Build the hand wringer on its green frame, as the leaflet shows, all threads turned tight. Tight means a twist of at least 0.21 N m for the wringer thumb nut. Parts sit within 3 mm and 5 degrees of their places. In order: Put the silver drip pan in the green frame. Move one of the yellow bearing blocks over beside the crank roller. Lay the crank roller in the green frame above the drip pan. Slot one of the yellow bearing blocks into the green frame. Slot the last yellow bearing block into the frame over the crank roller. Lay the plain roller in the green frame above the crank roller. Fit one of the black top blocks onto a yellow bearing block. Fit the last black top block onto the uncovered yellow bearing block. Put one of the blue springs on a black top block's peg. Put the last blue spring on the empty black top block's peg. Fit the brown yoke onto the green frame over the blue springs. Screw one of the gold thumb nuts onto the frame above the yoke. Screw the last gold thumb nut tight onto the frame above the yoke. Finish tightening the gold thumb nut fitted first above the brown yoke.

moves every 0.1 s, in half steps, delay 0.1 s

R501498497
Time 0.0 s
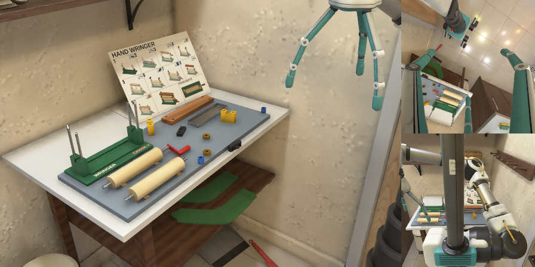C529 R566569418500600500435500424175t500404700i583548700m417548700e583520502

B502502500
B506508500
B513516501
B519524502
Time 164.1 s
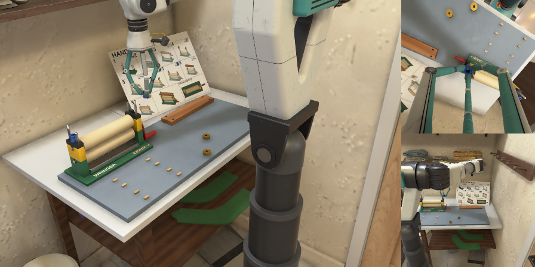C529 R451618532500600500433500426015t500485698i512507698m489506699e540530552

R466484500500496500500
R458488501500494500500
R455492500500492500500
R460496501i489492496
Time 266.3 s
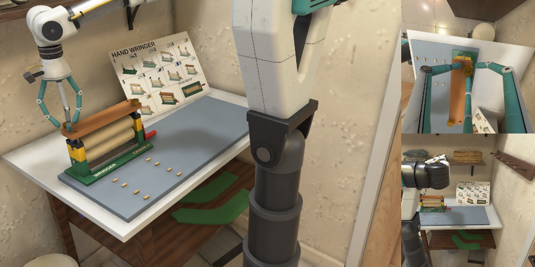C529 R399625491500600500443500582040t500473700i523514699m477513699e486528512

R500498496500358500500e499504496
R500496496500358500500
R501498497500358500500
R501498497500358500500e499506496
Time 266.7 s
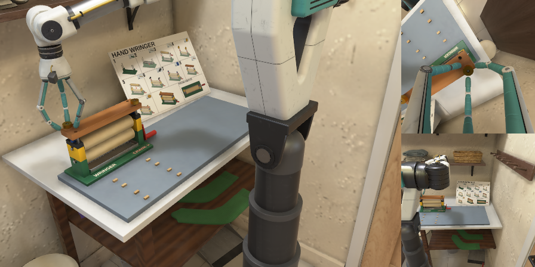C529 R399625491500600499401500514040t500473700i523514699m477513699e486529512

R501498497500358500500
R501498497501358502500
R500498496501358502500
R501498497502358499500e498506494
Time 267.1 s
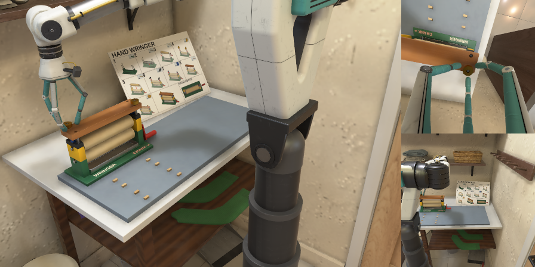C529 R399625491500600499422499437040t500473700i523514699m477513699e487530512

R501498497502358499500
R500498496500358500500
R500498496500358500500e502506499
R501498497500358500500
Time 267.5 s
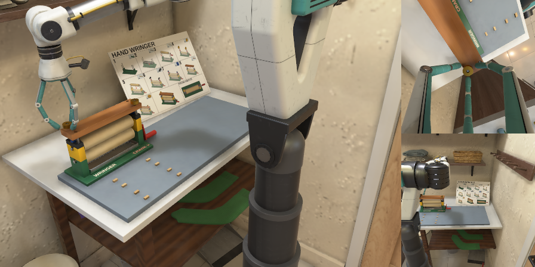C529 R399625491500600500483500401040t500473700i523514699m477513699e487531512

R502498499501358502500e497500499
R501496497500358500500t500503500i498499500m502499500
R501498497500358500500t500509500i494496500m507496500
R500498496500360500500t500502500i499499500m502499500
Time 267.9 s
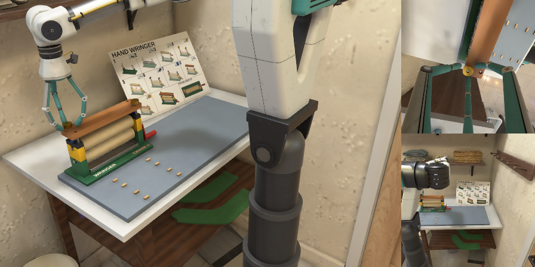C529 R399624491500600500568500427037t500475700i522513699m478512699e487531513

R501500497500360500500t500506498i493496498m508496498e502504499
R501498497501366502500t500503500i499499500m502499500
R501498497501404502500t500504501i497498501m503498501
R501498497500454500500t500498501m498501501
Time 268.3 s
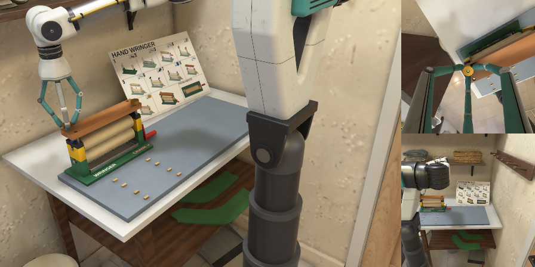C529 R399625491500600500600500497026t500481700i517510699m483509699e487532513

R501498497500522500500i497498501
R501498497500578500500t500507498i495497498m507497498e493498494
R501498497500614500500t500513497i490494496m514493496
R500498496500630500500t500514496i487494495m515491495
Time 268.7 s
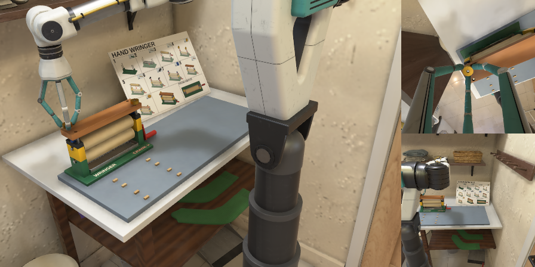C529 R399625491500600500599500483023t500482700i516508699m484510699e487532513

R503498497500634500500t500513496i485494495m514490495e497498497
R503496497500636500500m512489495
R503496497500636500500i484495495
R500496496500636500500t500514496i483495494m515488494e496500495
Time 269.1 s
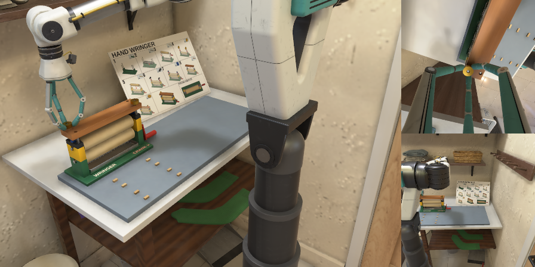C529 R399625491500600500559500419021t500483699i515507699m486510699e487531513

R500496496500636500500
R500496496500636500500e493492492
R500496496500636500500m515487493
R500496496500634500500
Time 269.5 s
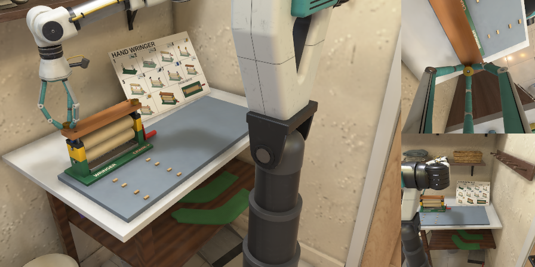C529 R399625491500600500494500400021t500483699i515507699m486510699e487531513

R500496496500634500500i482495493e493498492
R500496496500636500500t500515495i480495493m517486493
R501496497500636500500t500513496i483497494m514487494
R501496497500636500500i482496494m515487493e493496494
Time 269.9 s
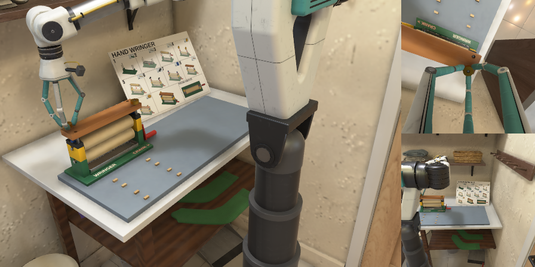C529 R399625491500600500419500441021t500483699i515507699m485510699e487530513

R499496498500636500500t500515495i481495493m517486492
R499496498500636500500i481494493m518486492
R499496498500636500500e499496496
R499496498500636500500t500517494i479493492m520485491
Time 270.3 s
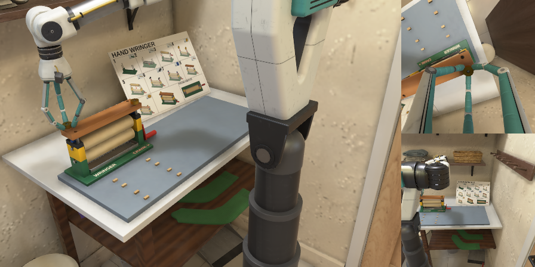C529 R399625491500600500401500515021t500483699i515508699m485510699e486529512

R499496498500636500500i478494492e495490493
R502496499500636500500
R502496499500636500500m520484491
R502496499500636500500e496490495
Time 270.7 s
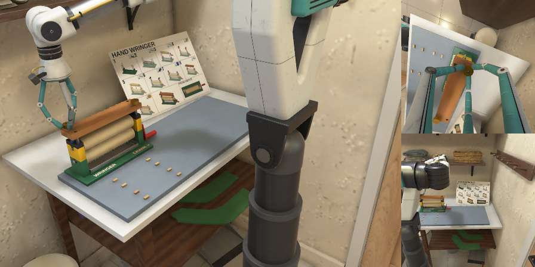C529 R399625491500600500433500574021t500484699i515508699m485510699e486528512

R502496499500636500500
R502496499502636499500
R502496499502636499500
R502496499502628499500e497492493
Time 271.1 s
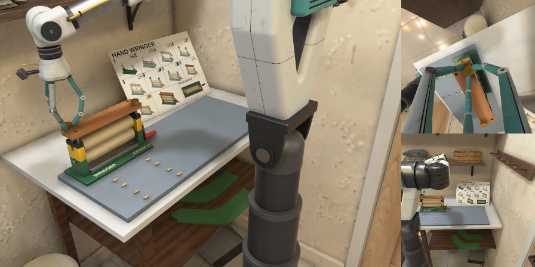C529 R399625491500600499505501600021t500484699i515508699m485510699e486526511

R504496499500592500500
Ri478496492
R504496499500520500500
hold
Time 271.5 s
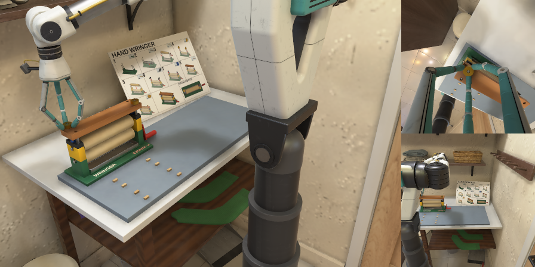C529 R399625491500600500559500581021t500484699i515507699m486510699e486525511

Ri477496492m519482491
hold
Rt500508498i488498497m510491496
Rt500501500i501500500m501500500
Rt500499500m499501500
Rt500499500i501501500m498501500
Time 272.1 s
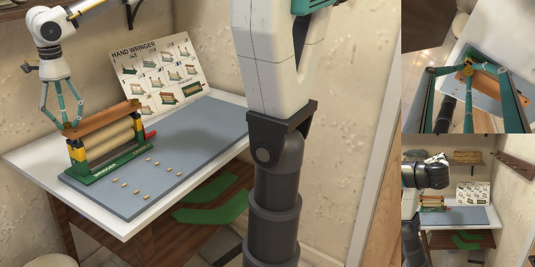C529 R399625491500600500561500579023t500482700i517507699m485511700e486525511

Rt500499500i501502500
Rt500498500i502502500m498501500
Rt500493499i505504500m494502500
Rt500492499i505504500
Rt500495500
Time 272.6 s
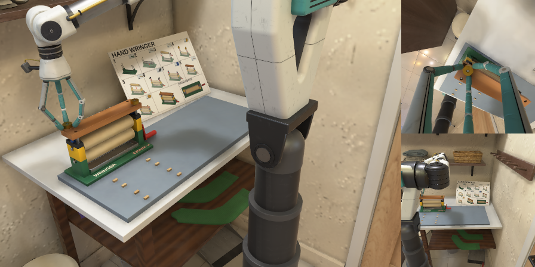C529 R399625491500600500561500579029t500479700i519509700m483512700e486525511

Rm498500500
R500498496500492500500
R500498496500476500500t500501500
R500498496500448500500
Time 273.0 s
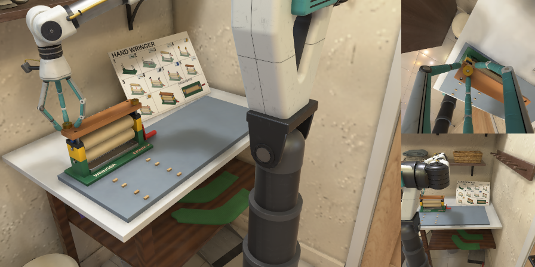C529 R399625491500600500561500580040t500473699i523513700m478513700e486525511

R501500497501414502500
R501498497501386502500e498510501
R501498497500372500500
R500498496500366500500
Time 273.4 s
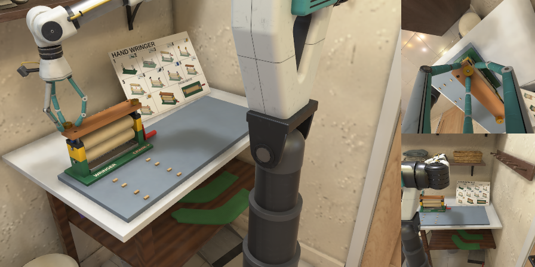C529 R399625491500600500522500598040t500474699i523513700m477513700e486526512

R500498496500366500500e499512498
R501498497500366500500t500505500i495497500m505497500
R501498497500366500500t500511500i490495500m509494500e499504496
R501498497500366500500t500505499i493496498m507496498
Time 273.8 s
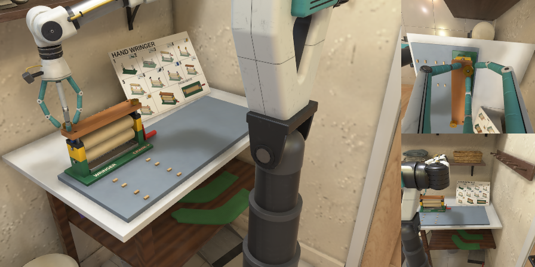C529 R399625491500600500456500590040t500474699i523513700m477513700e486528512

R500498496501364502500t500501500i499500500m501499500
R501498497500388500500t500503499i497498499m503499499
R501498497500430500500t500512497i487492496m514492496
R501498497500488500500t500519494i476486491m525487491
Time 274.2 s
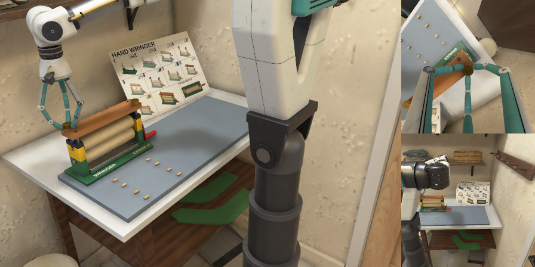C529 R399625491500600500404500527025t500481699i516510699m483509699e487529512

R500498496502548499500t500515495i480487492m521490492e498498494
R500498496502590499500t500515495i480486492m522491492
R500498496500612500500t500514495i481488492m520492492e493492492
R500498496500620500500t500515495i477490491m519488492
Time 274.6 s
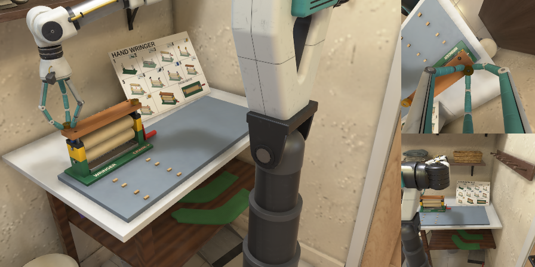C529 R399625492500600500407500538021t500484698i516508699m486509699e486529512

R500496494500622500500t500517494i472490489m519485491
R498496494501624502500t500519493i468489487m520483490e497496497
R498496494501624502500t500520493i467489487m521482490
R496496495501604502500i467490487m521481489e496494495
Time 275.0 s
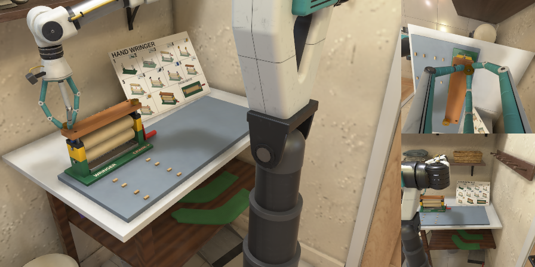C529 R400625491500600500453500588020t500484698i518506699m488510698e486528512

R497496497500566500500i467491487
Ri467492487m520480489
hold
Ri466493487m519479489
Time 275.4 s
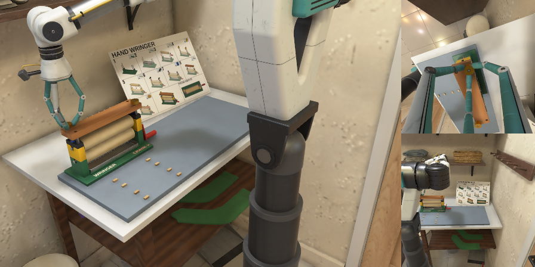C529 R400625491500600500496500600020t500484698i518506699m489510698e486527512

hold
Rt501515495i476492491m515485493
Rt500505499i491498498m506495498
Rt500499500i501500500m500501500
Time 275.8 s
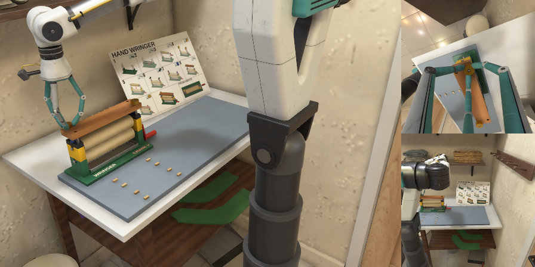C529 R400625491500600500497500600021t500484698i518506699m488508699e486527512

Rt500499500i501501500m499502500
Rt500499500i501501500
Rt500499500i502502500m499501500
Rt500495500i504504500m495503500
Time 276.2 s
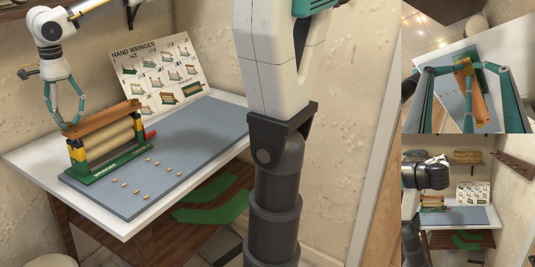C529 R399625491500600500497500600026t500481699i520507699m485511699e486527512

Rt500492500i503505500m492503500
Rt500494500
Ri500502500m497500500
R501498497500498500500i500501500
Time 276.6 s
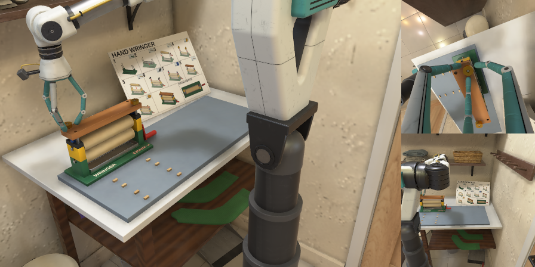C529 R399625491500600500497500600040t500474699i523512700m477514699e486527512

R500500496500484500500i500501500
R500500496500464500500
R502500495500432500500e499508498
R502498495500404500500
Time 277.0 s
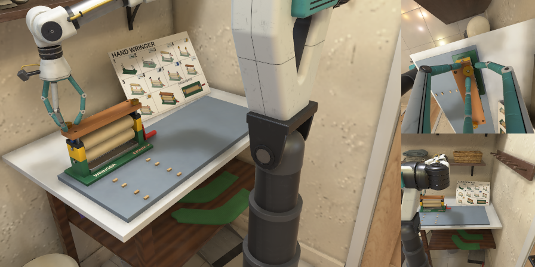C529 R399625491500600500485500599040t500474699i523513700m477513699e486527512

R500498496500386500500e501504497
R500498496500378500500t500501500i497499500m502499500
R499498498501376502500t500507500i492496500m507496500
R501498497500380500500t500511500i491495500m509495500
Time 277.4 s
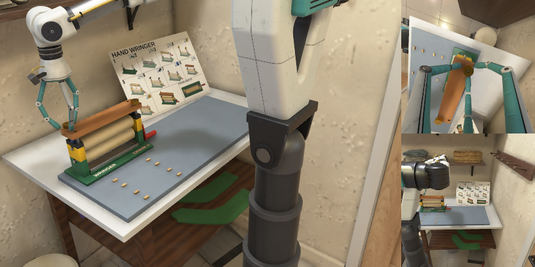C529 R399625491500600500429500570037t500474699i521512700m479513699e486528512

R501498497500414500500t500506498i491495497m509495497e499504496
R500498496500456500500t500515494i479488491m521488491
R500498496500498500500t500524490i468480483m533482484
R502496495500526500500t500518494i475483488m527488489
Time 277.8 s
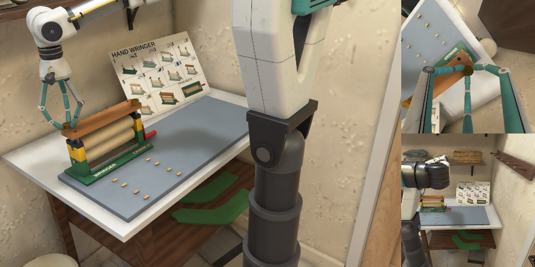C529 R399625491500600499405500532022t500483697i514510699m484507698e486529512

R500496496500542500500
R500496496500546500500t500519493i472480486m530488487
R500496494502536499500t500522492i467479484m533484485
Rt500526490i462479480m535481482
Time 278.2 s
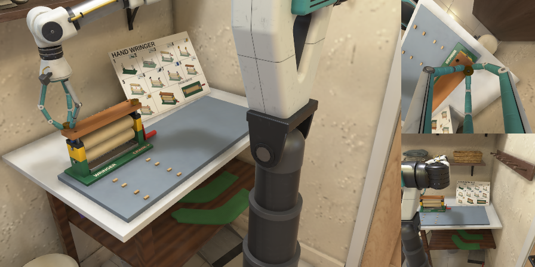C529 R399625491500600499413500549020t500484697i516508698m486508698e486529512

Ri460480480m533480483
Rt500525490i460481480
Ri460482480
hold
R500496494500506500500
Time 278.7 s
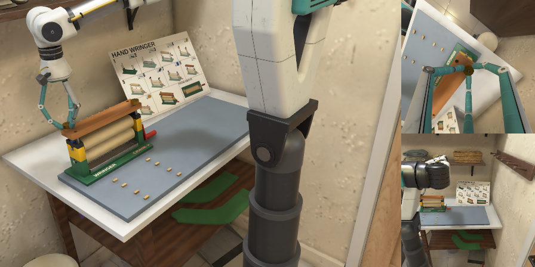C529 R400625492500600500417500556020t500484697i517507699m488509698e486529512

R500496494500516500500
R500496494500526500500i460483481m532479483
R499496492501532502500
R497496493501534502500i458485480m530477483
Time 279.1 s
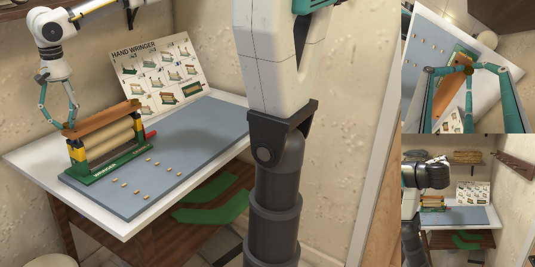C529 R400625492500600500421500562020t500484697i517506699m488510698e486529512

R497496493500536500500e498496494
R497496493500530500500
R497496493500520500500t501525491i456488480m528475484
Rt501525491m528473483
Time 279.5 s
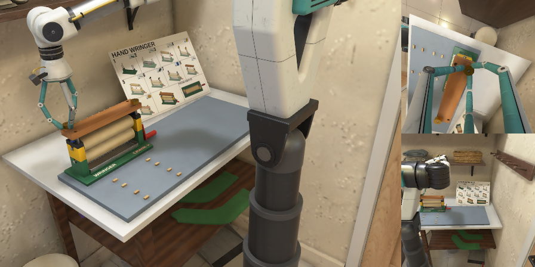C529 R399625491500600500435500576020t500485697i516505698m488512698e486528512

Rt501521493i462492484m528473484
Rt501516495i469496487m523475487
Rt501519494i465494485m528472484
R502496499500502500500t501524491i459491481m533469480
R502496499500508500500t501524491i459492481
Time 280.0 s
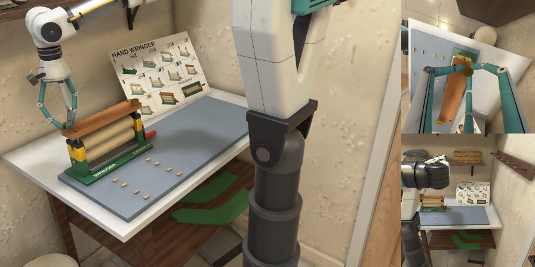C529 R399625491500600500437500578019t500485697i514505698m486512699e486528512

R502496499500516500500t501524491m532468480
R504496499500522500500t501524491i458493481
R504496499500524500500
Rt501524491i457495481m530467480
